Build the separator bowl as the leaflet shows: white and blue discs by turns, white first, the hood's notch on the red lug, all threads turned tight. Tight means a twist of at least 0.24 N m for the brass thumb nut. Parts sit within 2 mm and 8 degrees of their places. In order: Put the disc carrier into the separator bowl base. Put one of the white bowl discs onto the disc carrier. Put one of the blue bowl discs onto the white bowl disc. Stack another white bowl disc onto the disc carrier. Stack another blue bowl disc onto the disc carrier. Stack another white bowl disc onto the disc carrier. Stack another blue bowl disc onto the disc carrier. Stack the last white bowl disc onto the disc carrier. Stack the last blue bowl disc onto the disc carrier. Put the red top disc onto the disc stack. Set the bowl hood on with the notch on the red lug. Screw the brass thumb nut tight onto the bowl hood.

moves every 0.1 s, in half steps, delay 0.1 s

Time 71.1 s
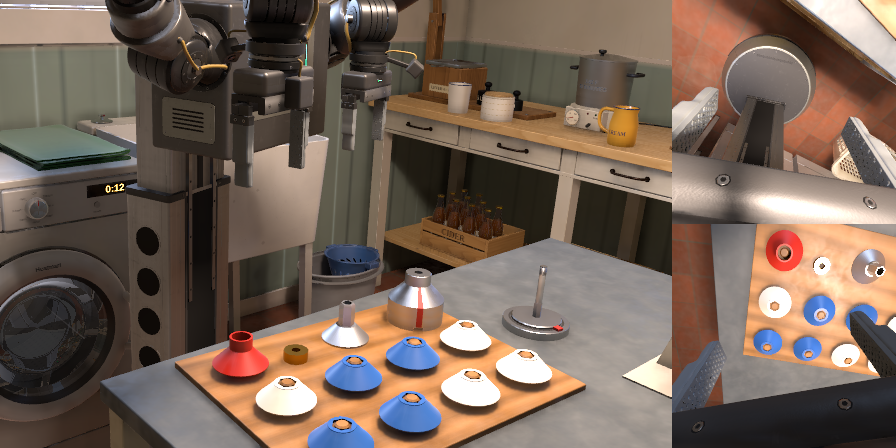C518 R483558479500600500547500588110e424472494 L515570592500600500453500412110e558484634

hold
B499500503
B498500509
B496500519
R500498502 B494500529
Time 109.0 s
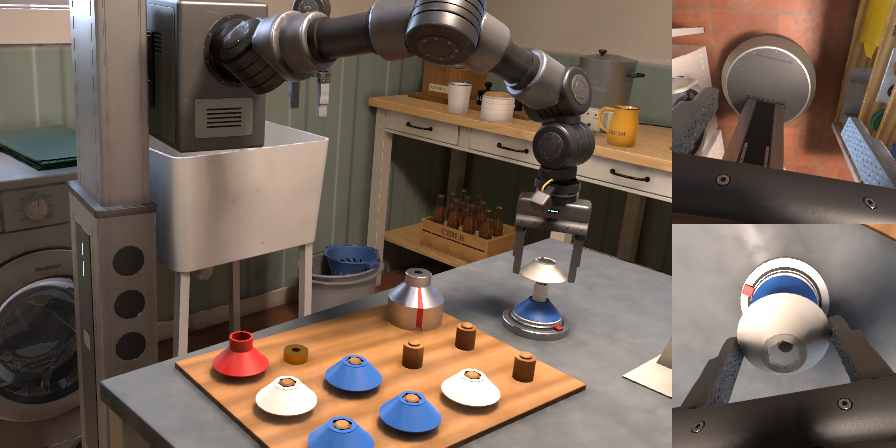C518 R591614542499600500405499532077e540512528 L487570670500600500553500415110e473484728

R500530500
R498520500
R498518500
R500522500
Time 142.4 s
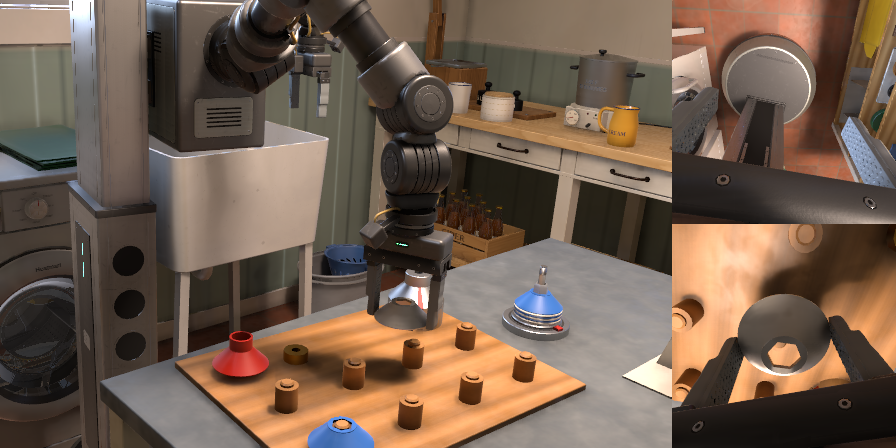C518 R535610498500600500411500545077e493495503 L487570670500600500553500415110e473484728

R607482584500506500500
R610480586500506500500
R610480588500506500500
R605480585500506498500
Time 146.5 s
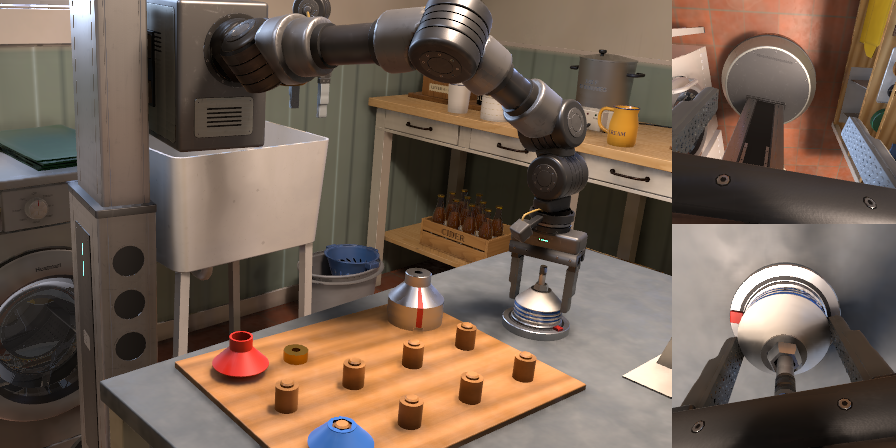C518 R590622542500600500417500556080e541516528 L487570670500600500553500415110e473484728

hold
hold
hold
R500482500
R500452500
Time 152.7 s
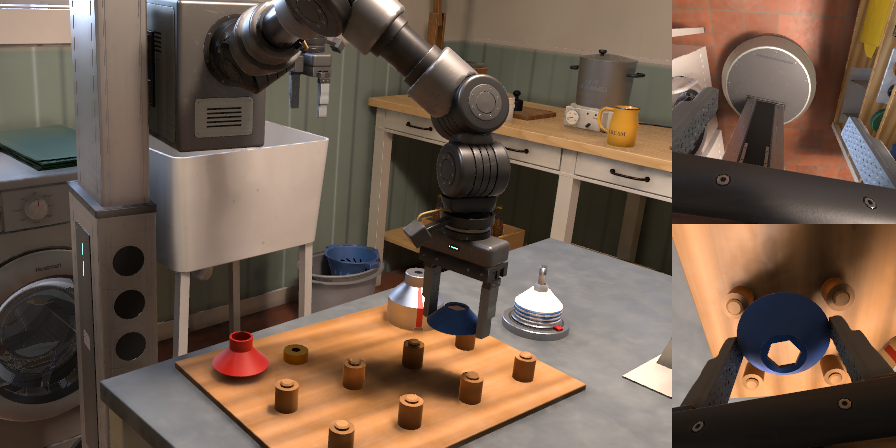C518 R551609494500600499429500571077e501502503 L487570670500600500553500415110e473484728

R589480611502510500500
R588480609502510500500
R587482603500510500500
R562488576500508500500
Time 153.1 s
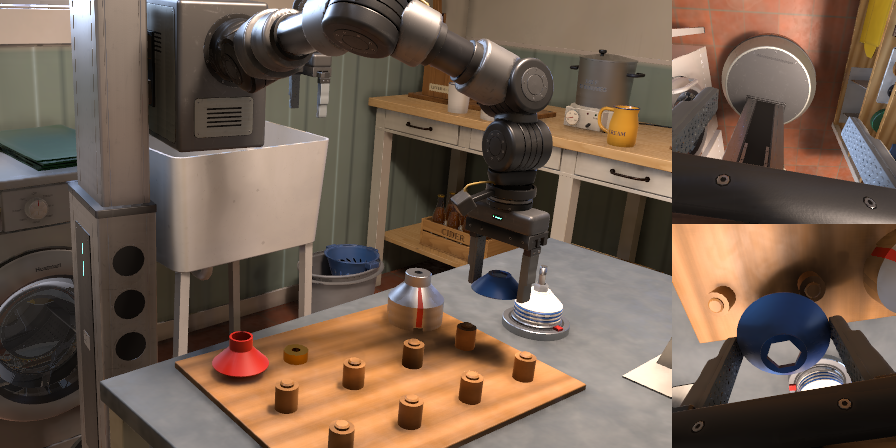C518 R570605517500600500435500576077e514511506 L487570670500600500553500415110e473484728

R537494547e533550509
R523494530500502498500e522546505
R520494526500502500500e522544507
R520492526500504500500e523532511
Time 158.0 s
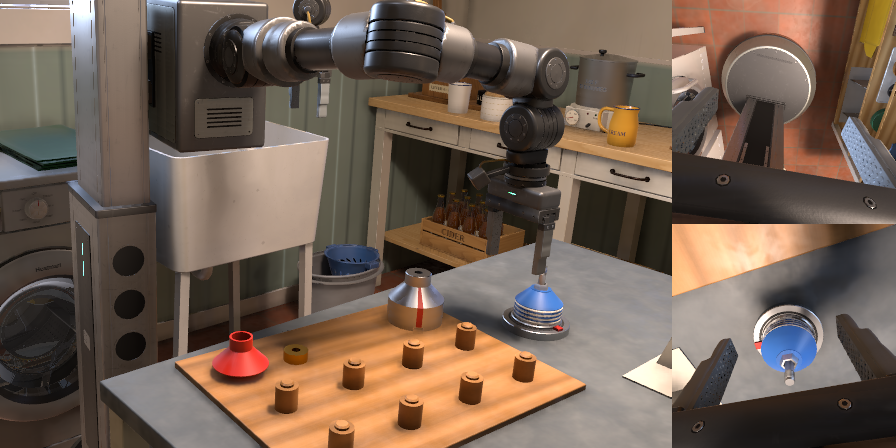C518 R574603534501600500444501583085e521515510 L487570670500600500553500415110e473484728

R444504472e459432491
R442502472e459438493
R422502464e444438488
R394506450e425434484
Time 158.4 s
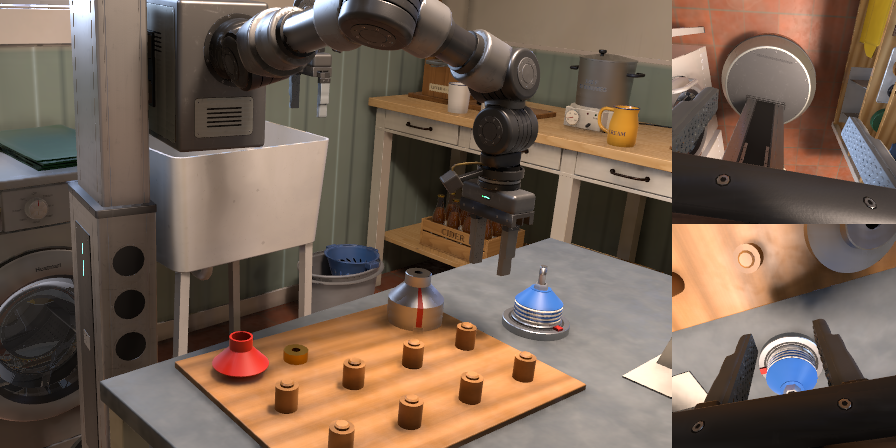C518 R561604528500600499444501583050e512502508 L487570670500600500553500415110e473484728

R378508439
R373506438
R373508438
R374508440
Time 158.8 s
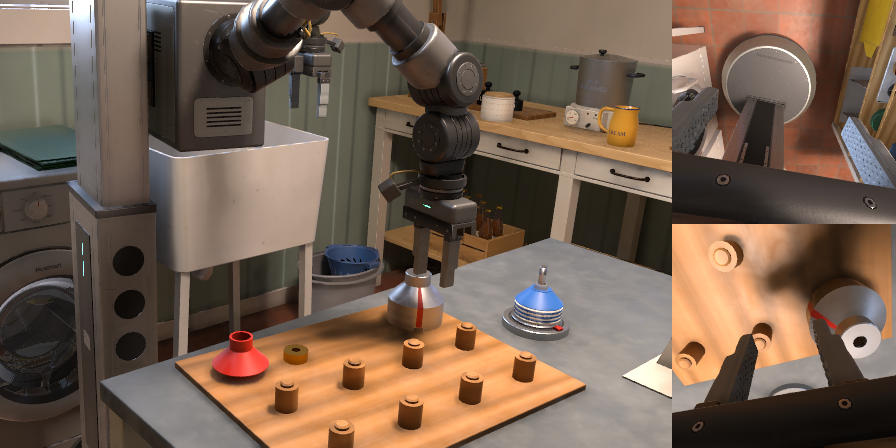C518 R536605516501600499444501583050e493490505 L487570670500600500553500415110e473484728

R376508440500502502500
R374508440
R373508438
R373508438
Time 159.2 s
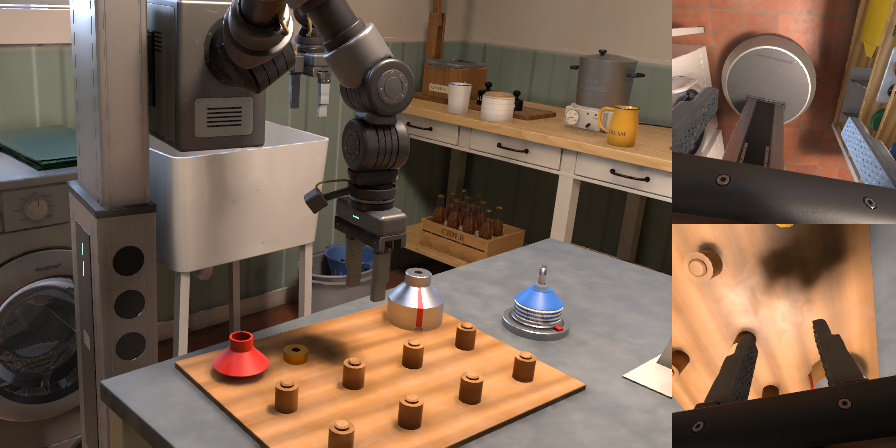C518 R510607503500600500445501583050e475485504 L487570670500600500553500415110e473484728

R376508440
R379508443
R390510447e455488510
R403514452500500500500e498486509
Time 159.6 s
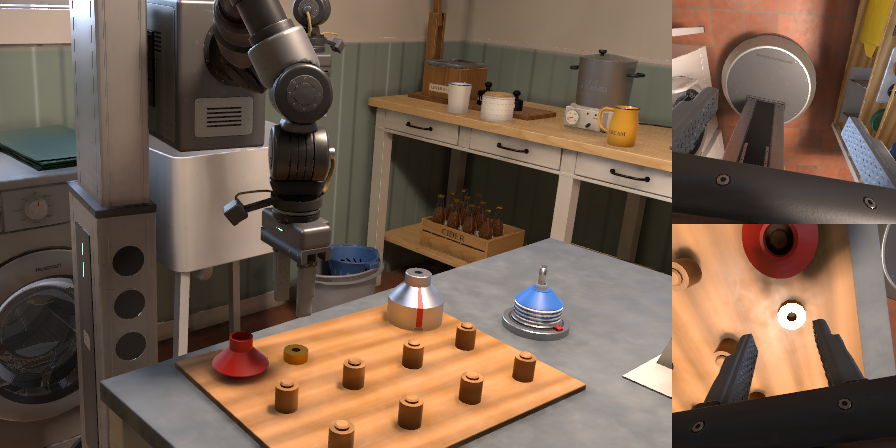C518 R485609492500600500445500583050e460483505 L487570670500600500553500415110e473484728

R430518464e523496501
R456524479e515510493
R479520490e504516491
R493510495
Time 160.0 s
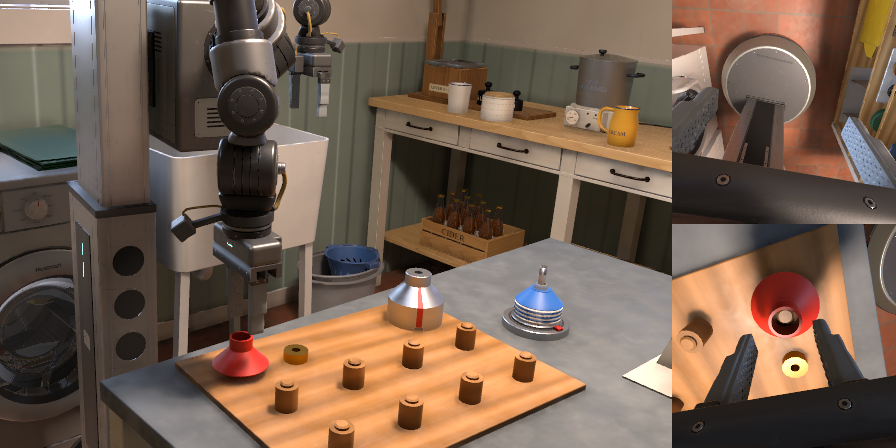C518 R474614487500600500444500583050e462484505 L487570670500600500553500415110e473484728

hold
hold
hold
hold
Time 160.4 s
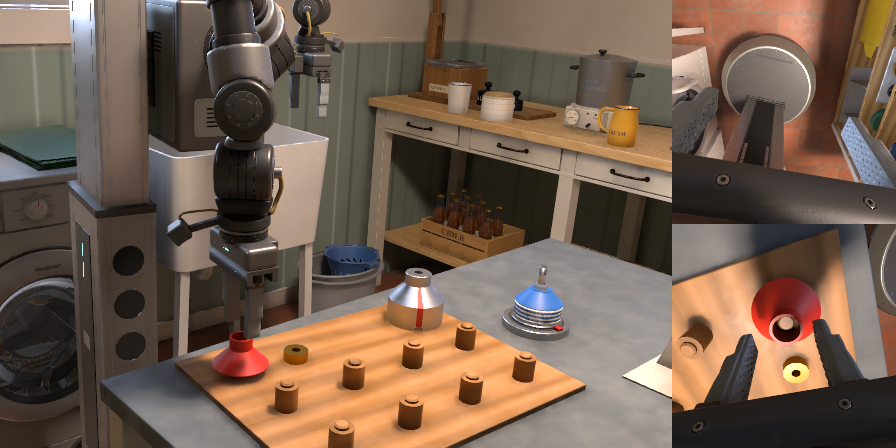C518 R474614486500600500444500583050e462484504 L487570670500600500553500415110e473484728

R500518502
R499534504
R499536504
R500524500500500500474
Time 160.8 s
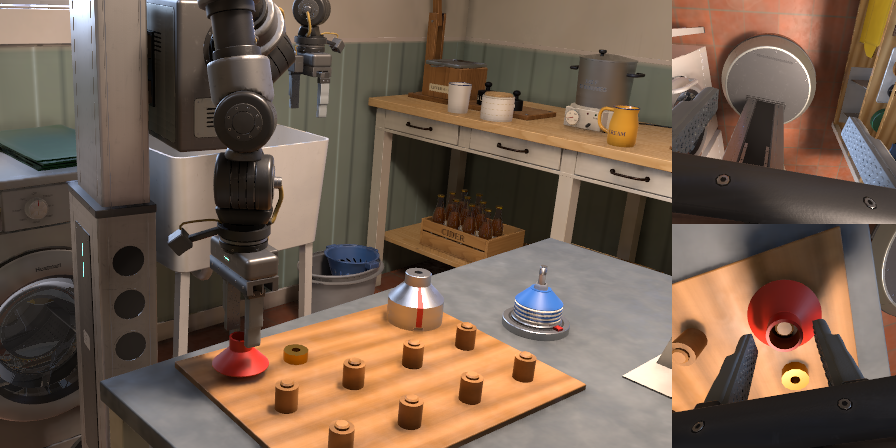C518 R474619487500600500444500583050e463489502 L487570670500600500553500415110e473484728

R500512500
hold
hold
hold
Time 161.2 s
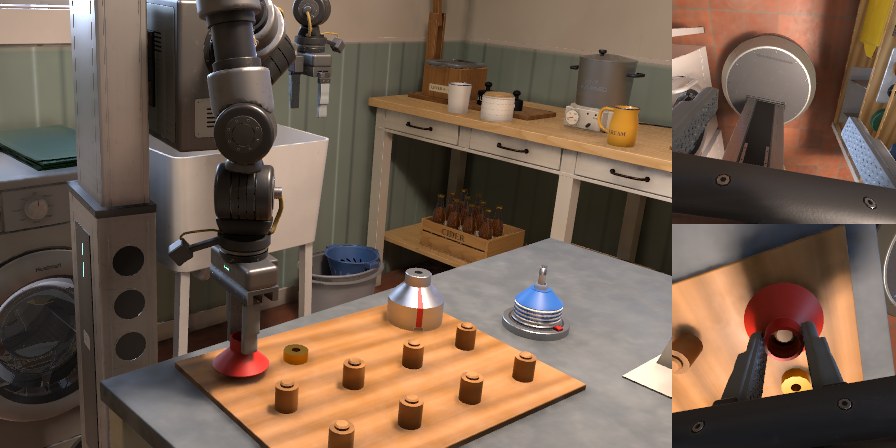C518 R474621487500600500444500583032e463490501 L487570670500600500553500415110e473484728

hold
R500494500
R504470501500500500490
R514446507
R545442525
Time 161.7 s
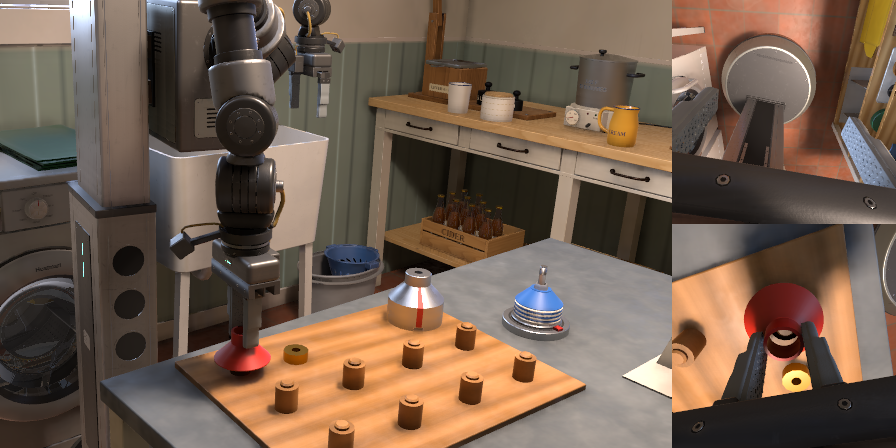C518 R476615487500600500444500583032e463485504 L487570670500600500553500415110e473484728

R579452540
R608466553
R621478557
R624482560
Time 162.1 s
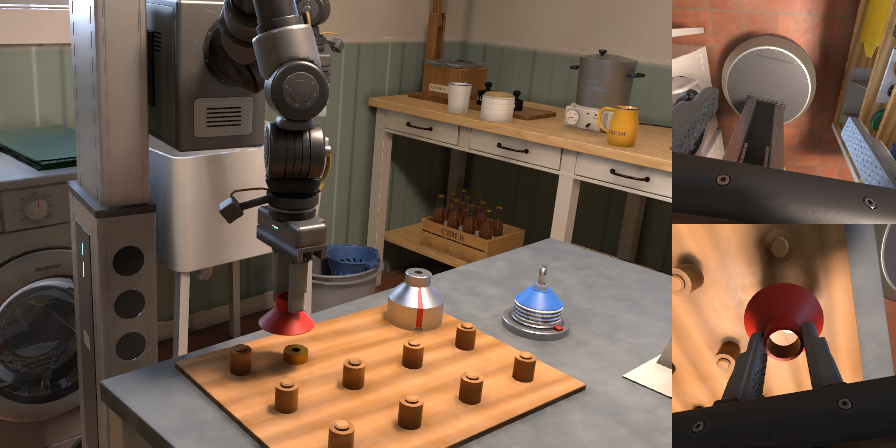C518 R496607497500600500444500583032e476478509 L487570670500600500553500415110e473484728

R624482560
R625480562
R625480562
R627480562
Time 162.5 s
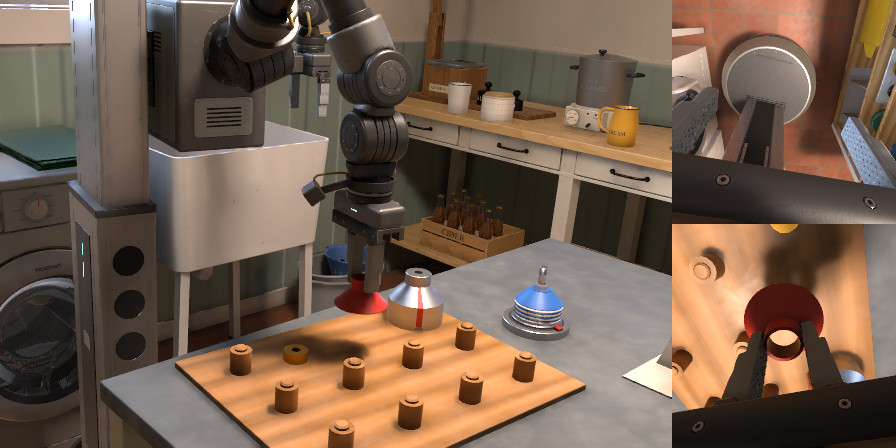C518 R521603509500600500445500583032e491478512 L487570670500600500553500415110e473484728

R627482562
R629482561
R627480562
R629480563
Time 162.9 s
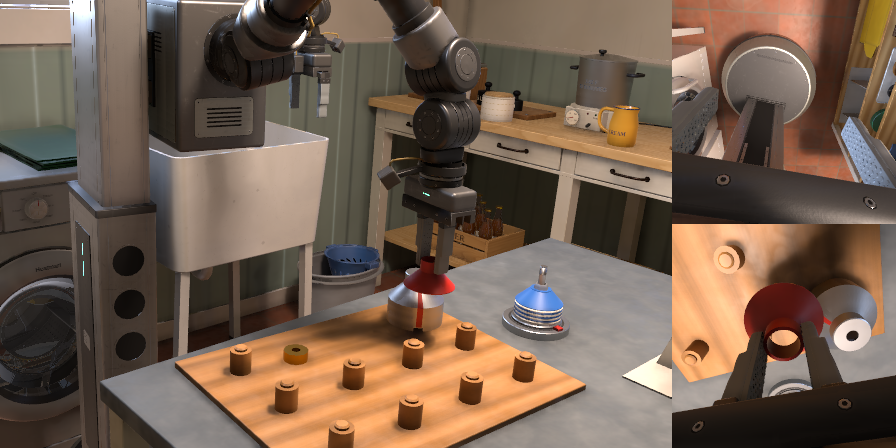C518 R548599522500600500445500583032e506482516 L487570670500600500553500415110e473484728

R627480564
R627480564e584526545
R625480562e585520559
R611486557
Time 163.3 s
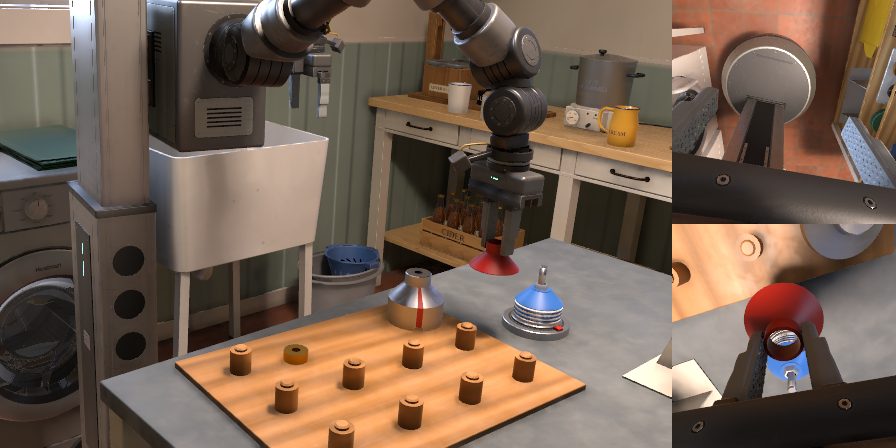C518 R574596534499600500445500584032e524487525 L487570670500600500553500415110e473484728

R595490550
R570500536
R546508522
R523508511
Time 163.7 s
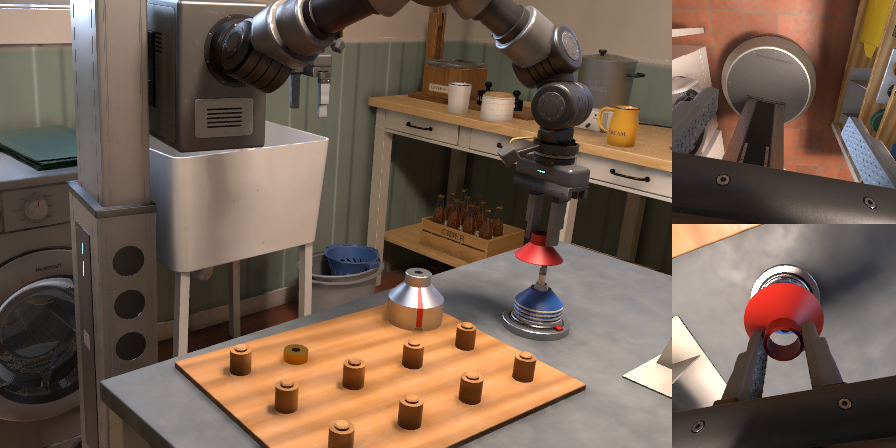C518 R589596541500600500445500584032e535491535 L487570670500600500553500415110e473484728

R510502506
hold
hold
hold
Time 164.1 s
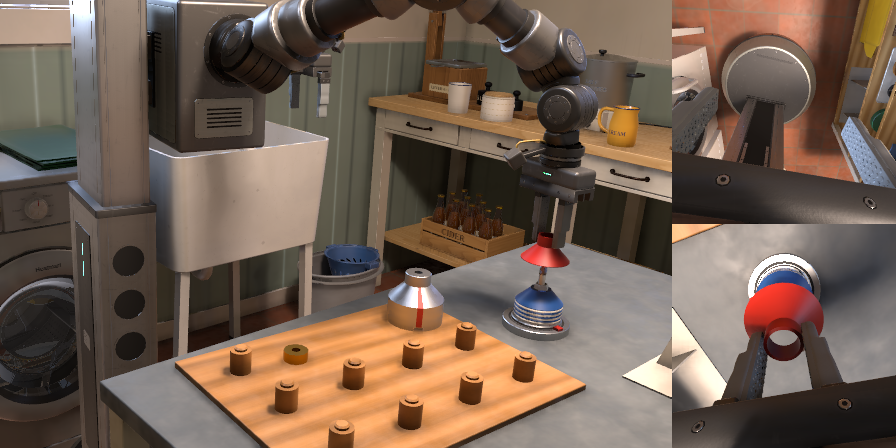C518 R590596542500600500445500583032e536492535 L487570670500600500553500415110e473484728

hold
R502518500
R502536500
R502552500
R500556500
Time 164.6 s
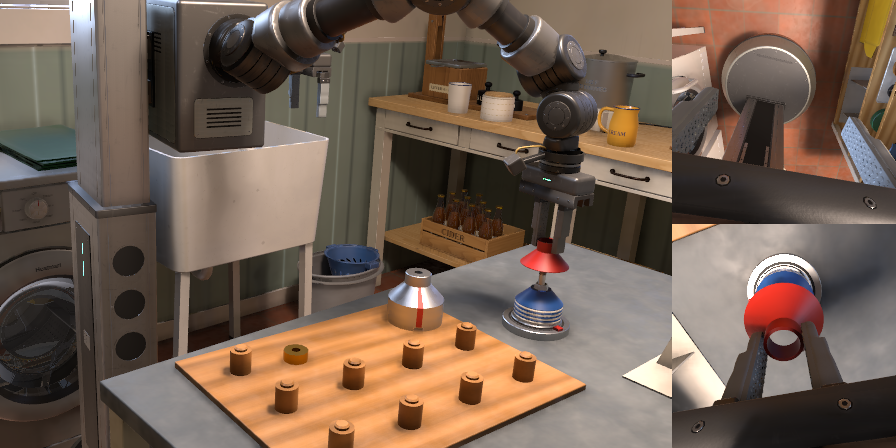C518 R591601542500600500445500583032e538496535 L487570670500600500553500415110e473484728

R500552500
R498542500
R500528502
R498518500
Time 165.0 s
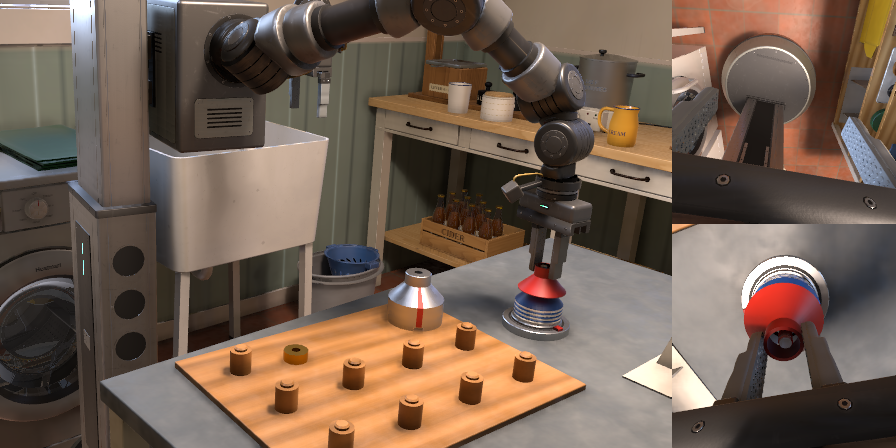C518 R591611542500600500445500583032e541502535 L487570670500600500553500415110e473484728

R500512500
R500510500
hold
hold
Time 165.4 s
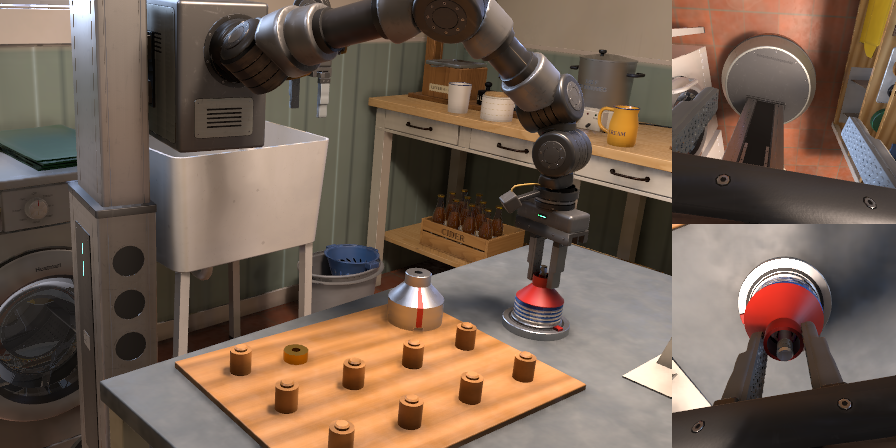C518 R591614542500600500445500583032e542503535 L487570670500600500553500415110e473484728

hold
R498500500500500500513
hold
hold
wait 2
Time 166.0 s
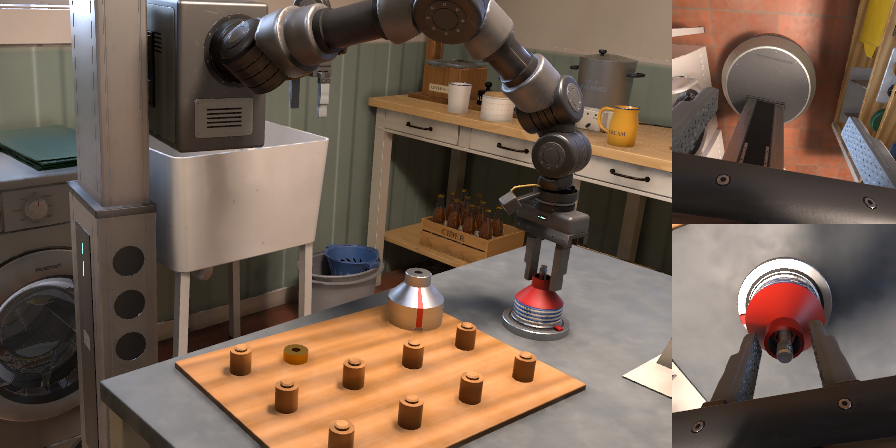C518 R591614542500600500445500583045e542503535 L487570670500600500553500415110e473484728

hold
R498482500500498500500
R494454499500494500500e486464501
R473440498500472500516
R441450495500438500500
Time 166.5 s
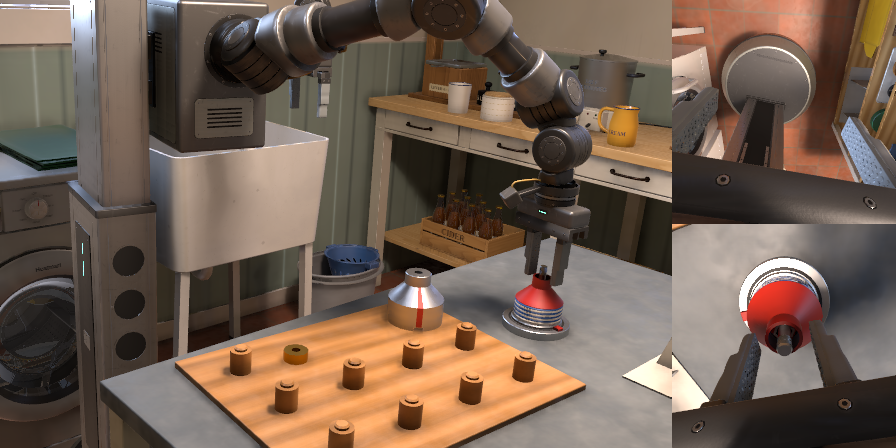C518 R590608542500600500442500581045e538497534 L487570670500600500553500415110e473484728

R416470492500414500500
R408488490498404500500e452450480
R401498490498404502500e456452487
R401500490498404502500e457456491
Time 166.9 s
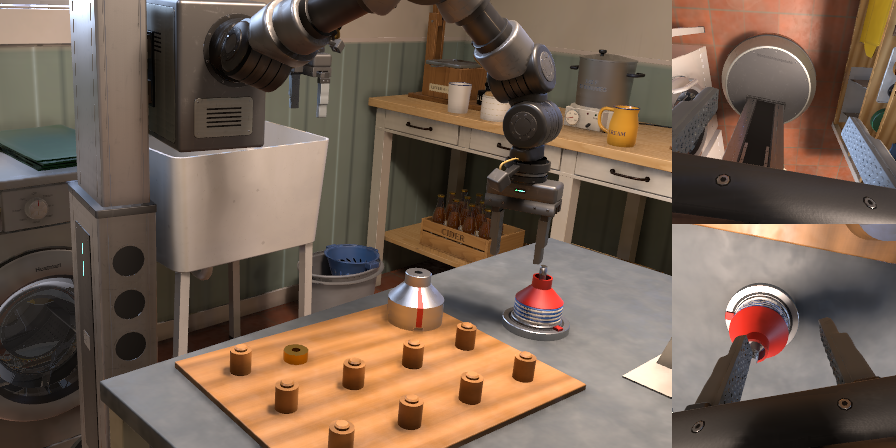C518 R573603541501600500406501533061e528486530 L487570670500600500553500415110e473484728

R401500490500404502500e457460491
R401498490500404502500
R406500491500404502500
R414506493500404500500
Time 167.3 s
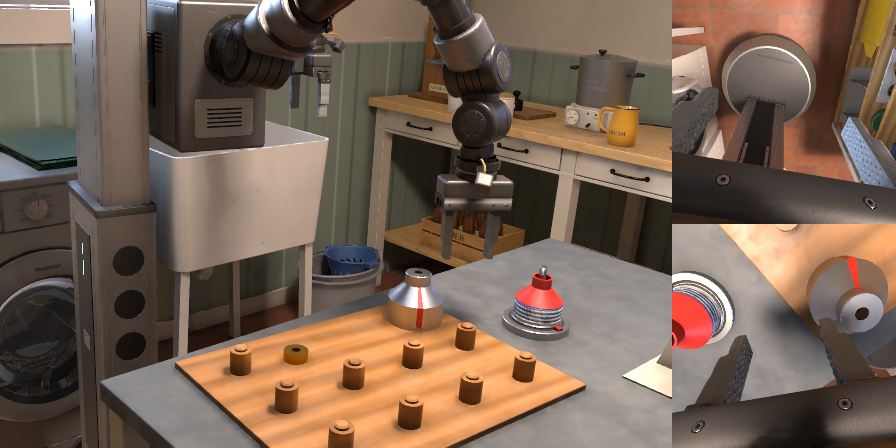C518 R553603539500600500406500466061e519479528 L487570670500600500553500415110e473484728

R433514495500410500500
R456520496500420502500e496504493
R475518497500442502500e505508497
R489510498500472500500
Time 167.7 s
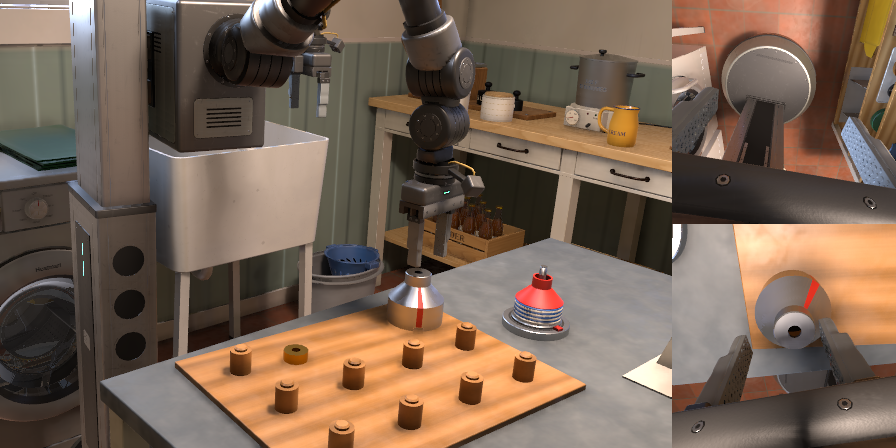C518 R540606538500600500443500418061e517479526 L487570670500600500553500415110e473484728

hold
hold
hold
R498518500
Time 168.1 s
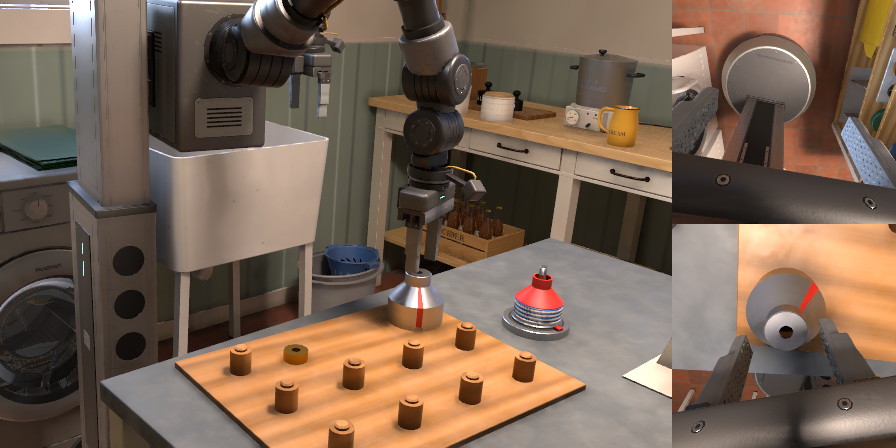C518 R540606538500600500448500414061e517479526 L487570670500600500553500415110e473484728

R498536500
R498536500
R500526500
hold
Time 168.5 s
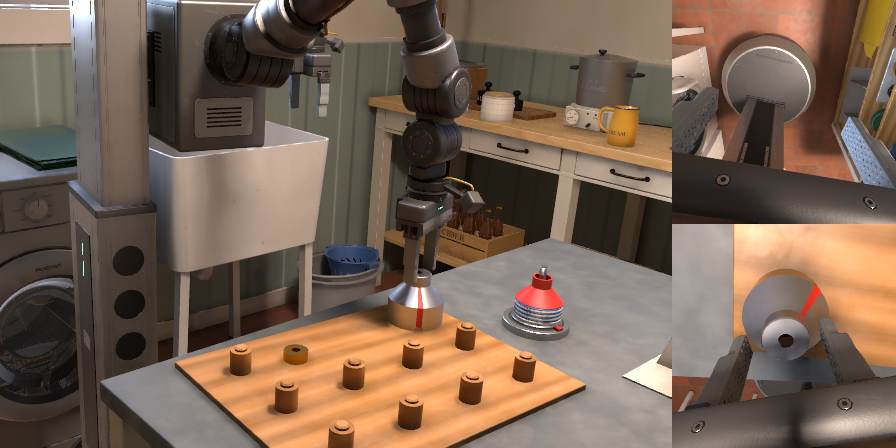C518 R540612538500600500448500415061e520485523 L487570670500600500553500415110e473484728

hold
R498498502
R498500500500500500472
hold
